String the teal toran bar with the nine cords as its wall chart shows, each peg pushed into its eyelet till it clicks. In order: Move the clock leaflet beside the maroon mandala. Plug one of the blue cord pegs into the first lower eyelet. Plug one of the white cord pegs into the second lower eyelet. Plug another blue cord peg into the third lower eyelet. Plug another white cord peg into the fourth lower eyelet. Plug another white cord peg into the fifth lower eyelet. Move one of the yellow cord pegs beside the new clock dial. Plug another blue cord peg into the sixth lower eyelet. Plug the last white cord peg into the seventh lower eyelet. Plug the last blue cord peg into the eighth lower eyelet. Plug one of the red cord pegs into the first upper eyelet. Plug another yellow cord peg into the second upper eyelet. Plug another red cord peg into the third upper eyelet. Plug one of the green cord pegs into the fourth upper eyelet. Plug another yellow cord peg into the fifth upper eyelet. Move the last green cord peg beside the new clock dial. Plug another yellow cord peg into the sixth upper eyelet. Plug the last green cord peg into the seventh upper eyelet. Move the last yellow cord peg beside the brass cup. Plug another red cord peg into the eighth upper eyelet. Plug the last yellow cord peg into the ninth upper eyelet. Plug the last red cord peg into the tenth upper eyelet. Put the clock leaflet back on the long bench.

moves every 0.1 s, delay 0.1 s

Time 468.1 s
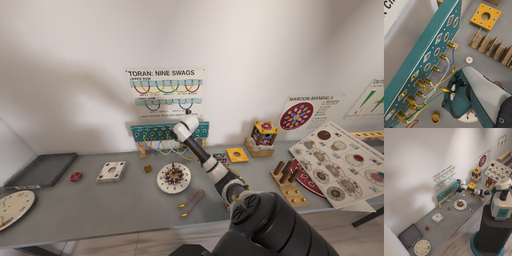C536 R484626395429565526570569520002t517534606i518557608m507545563r490543556l478542551e539614316 E455535

R507493520498510501500
R502496514
hold
hold
hold
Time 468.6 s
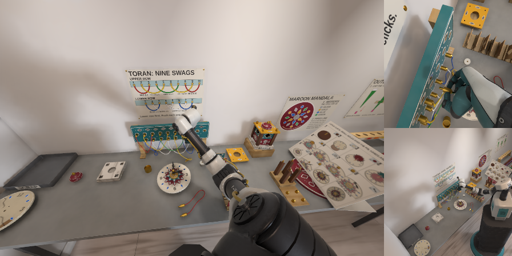C536 R488624403432565535571571506002t517534606i518557608m507545563r490543556l478542551e537611320 E455535

hold
R500498499
hold
hold
hold
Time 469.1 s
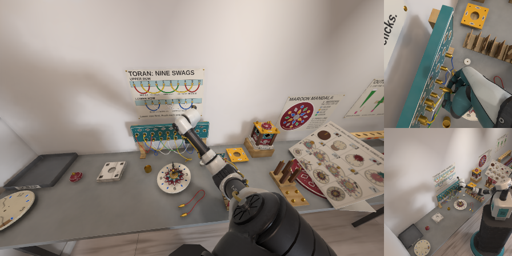C536 R488624403432565535571570506002t517534606i518557608m507545563r490543556l478542551e537611320 E455535

hold
hold
R499498503498503500500
R498498507497505500500
R498498509497505500500
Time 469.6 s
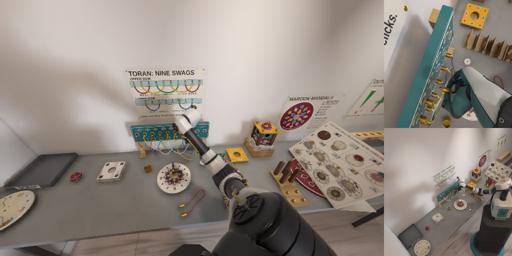C536 R488624403433565535571570505002t517534606i518557608m507545563r490543556l478542551e536610320 E455535

R498498508498504500500
R499498507
R499498505
R500498504
R500498504
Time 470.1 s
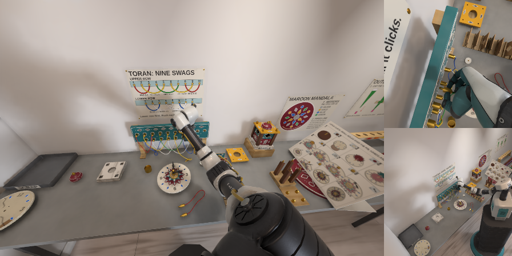C536 R487624408434566537571571499002t517534606i518557608m507545563r490543556l478542551e531608323 E455535

R499497505
R499497505
hold
Rt501505498i501494498
Rt501506497i501493497
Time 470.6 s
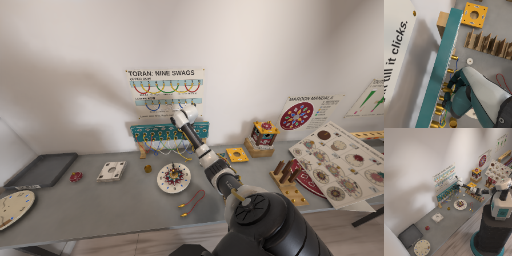C536 R487624410435566537571571499002t517534606i518557608m507545563r490543556l478542551e529607324 E455535

Rt502507497
Rt502508496i502492495m500500499
Rt501504498i501496498
R500498498t500499500i500500501m500500501
Rt499497501i499502500m500500501
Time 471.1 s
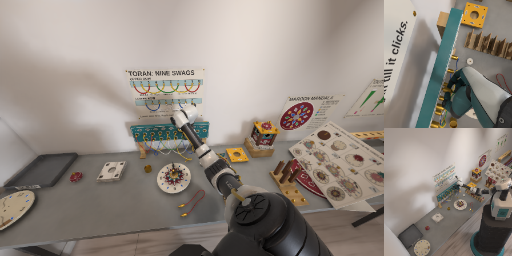C536 R487624410435566537571571499001t517534606i519557608m507545563r490543556l478542551e529607324 E455535

R500498497t500496502i500503500
R500498494t500497500i500502499
R500499488t500500499
R500500484t500502499
R500501484
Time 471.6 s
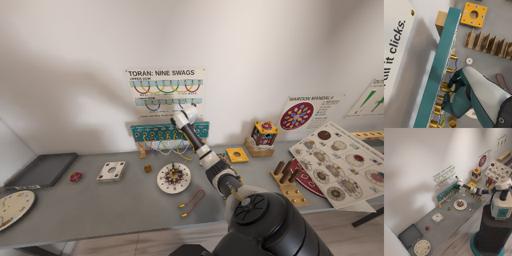C536 R487624408435566537571571499007t517530607i518561608m507545564r490543556l478542551e530608323 E455535

R500501488t500501500i499501500m500499503r500499502l500499501
R499500493m500499506r501497504l501497503
Ri500501500m500499507r500498506l500498505
Rm500500506r500499504l500499503
Rm500500505l500500502
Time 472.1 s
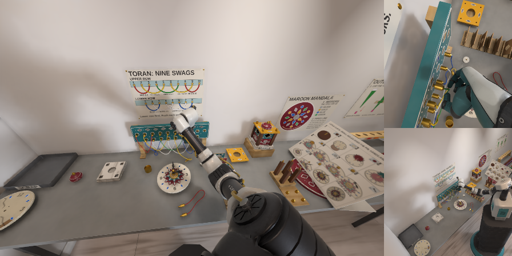C536 R487625404435566537571571499005t517532606i518562608m507543569r490540560l479539554e532610321 E455535

Rt501505500i501495500r500500504l501500504
R500497499
Rt500504500i500495500
Ri500495500
Ri501495500
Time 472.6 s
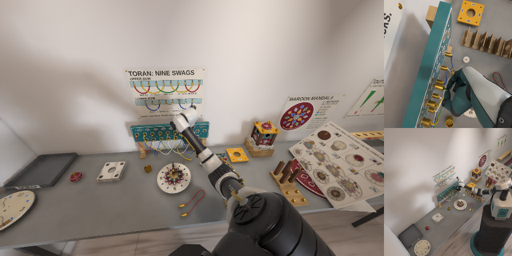C536 R487625404434566537571571499000t518537606i519557608m507543574r490540566l479539559e532610321 E455535

Rt500501500i501495499
Rt500502500i501495499
Rt500504500i500495499
Rt500504500
Rt500505499
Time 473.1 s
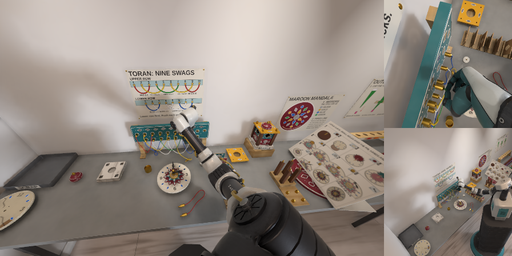C536 R487625404435566537571571499000t517538607i519551608m507543574r490540566l479539559e532610321 E455535

Rt501503498i501497497
Rt501508495i502492494m500500498r500500498l500500498
Rt502512492i503488491m500500497r500500497
Rt502513492i503487491m500500497l501500497
Rm500500497r500500497
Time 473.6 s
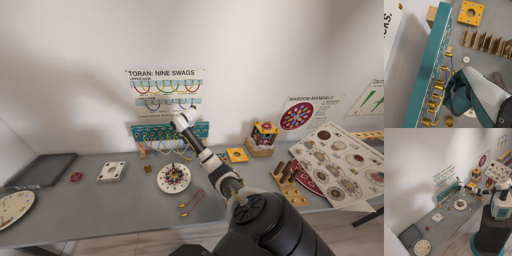C536 R487625404435566537571571499000t517539607i519551608m507543572r490540564l479539558e532610321 E455535

R500498499m500500497r500500497l501501497
R500498500m500500497
R500497503m500500497r500500497l500500498
R499497506m500500497l500500498
R499497508m500500497r500501497l500500498
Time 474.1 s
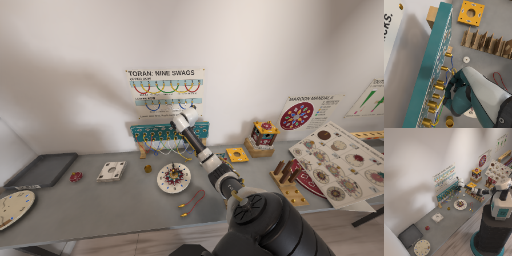C536 R487625405435566537571571499000t517539607i519551608m507544568r490540560l479540554e532610321 E455535

R498497510m500500497l500501498
R499498509r500501498
Rm500501498r500501498l500501499
Rl500501499
Rr499501499
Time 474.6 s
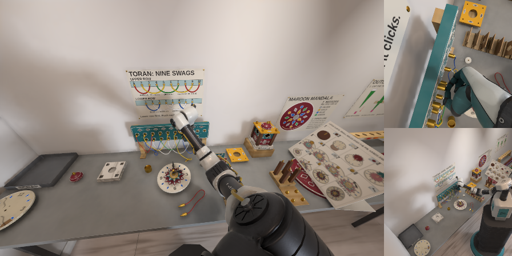C535 R487624408434566537571571499000t517539607i519551608m507544564r490541557l478541552e530608323 E455535

Rr499502499
hold
Rr500501500
R500498502t501511493i502490492m500500501r500500501l500500501
R500498499t501502497i501500496m500498503r500498504l501498502
R500498497500500500500t500493499i499511499m499499507r500498507l501498504
Rt500489501i498514500r500498508l501498507
R504495495500499500500t500488503i498514501m500500506
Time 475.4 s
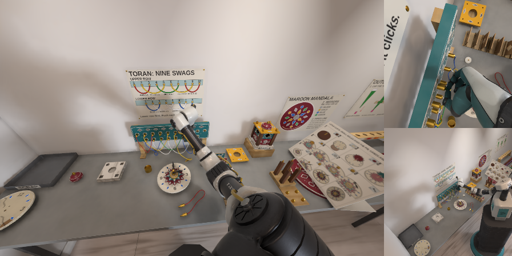C536 R487624407434566537571571499000t518536605i519557607m506543568r490541561l479540554e531609322 E455535

R510490489500498499500t500494501i499507500m500500505r500499503
R513488483501494498500m500500504r500500502l500500502
R512493481502488496500t500500499i500499500r500500501
R509501482502482495500
R506507482503477493500
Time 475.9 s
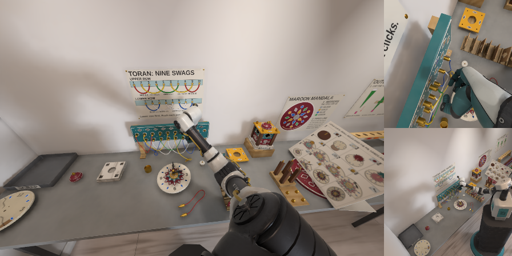C536 R491622401433568531573568507012t518528607i518566607m506543574r490540566l479539560e539609322 E455535

R505511482503473492500
R504513482503471492500
R503513483503471493500
R503512484504472493500
R502512485504472494500
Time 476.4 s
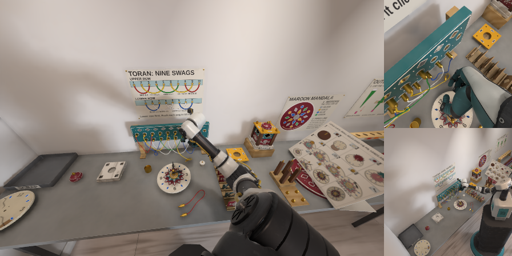C536 R493628393434575505569558542012t518528607i518566608m506543574r490540566l479539560e550609318 E455535

R502512487504472494500
R502513488504472495500
R502513490505472495500
R502513491505472496500
R502513492505472496500
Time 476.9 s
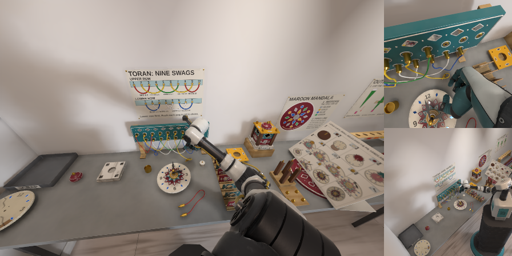C536 R495636386445581482547548574012t518528607i518566608m506543574r490540566l479539560e558609315 E455535

R502512493506472496500
R502512494507472497500
R502513495507472497500
R503513496507472497500
R503513497508472498500
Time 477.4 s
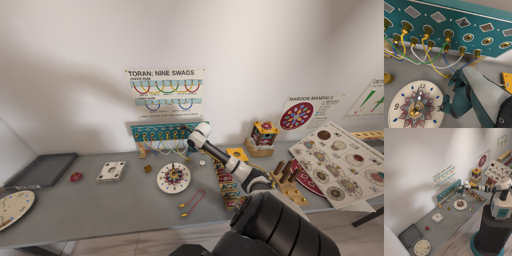C536 R496642383461587468511538592012t518528607i518566608m506543574r490540566l479539560e563608313 E455535

R503513498509472498500
R502513499510472499500
R503513499510473499500
R503513500511473499500
R504513501512472499500
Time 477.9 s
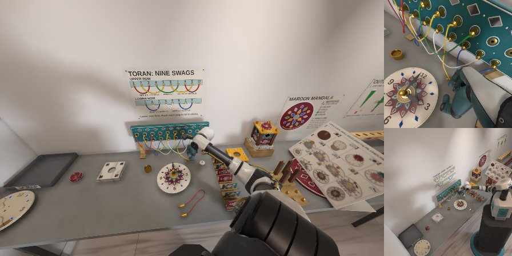C536 R499650383479592468469525592012t518528607i518566608m506543574r490540566l479539560e566607312 E455535

R504514502513472499500
R504513502513472499500
R504513502513474499500
R503512502513476500500
R503512504512479500500
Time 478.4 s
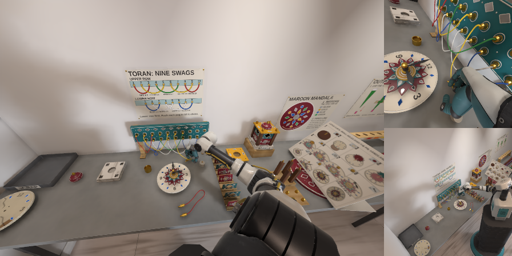C536 R501657385493598481432509572012t518528607i518566608m506543574r490540566l479539560e567607310 E455535

R502512507511481500500
R499513511508486500500
R496514514505491500500
R493514515503496500500
R492512514
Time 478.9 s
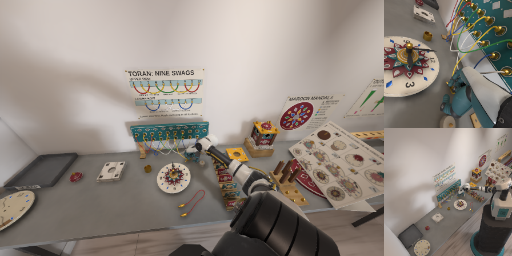C536 R501664390496600493416500554012t518528607i518566608m506543574r490540566l479539560e563609311 E455535

R493509510
R496504505
hold
hold
hold
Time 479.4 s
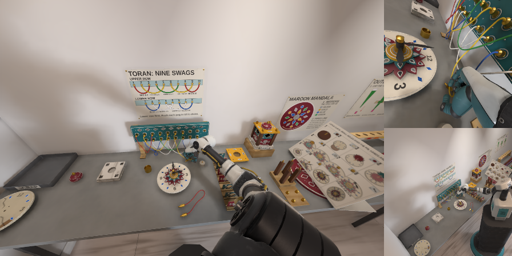C536 R500667394496600494416500554012t518528607i518566608m506543574r490540566l479539560e555612312 E455535

hold
hold
hold
hold
R495499515500503499500
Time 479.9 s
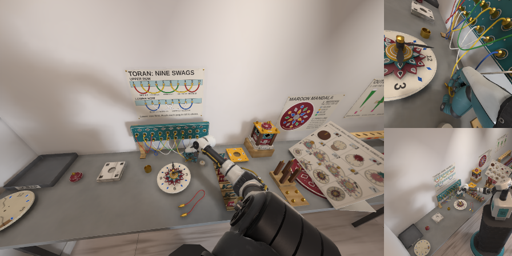C536 R500667394496600494416500554012t518528607i518566608m506543574r490540566l479539560e555612312 E455535

R490500528500506499500
R486504527
R488510515
R493512504
R498512499
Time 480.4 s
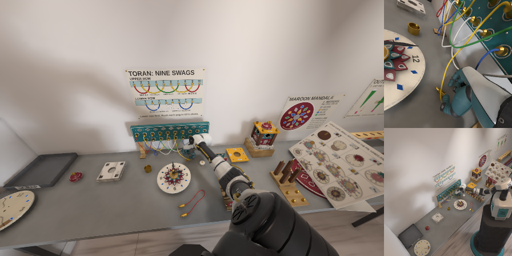C536 R496670403496600494419501558012t518528607i518566608m506543574r490540566l479539560e543612317 E455535

R501509498
R502508497
R502507497
R503508496
hold
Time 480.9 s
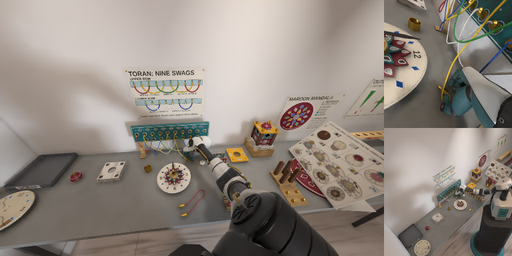C535 R496675403496600495419500558012t518528607i518566608m506543574r490540566l479539559e540613318 E455535

R501505497
Rl501500500
hold
hold
hold
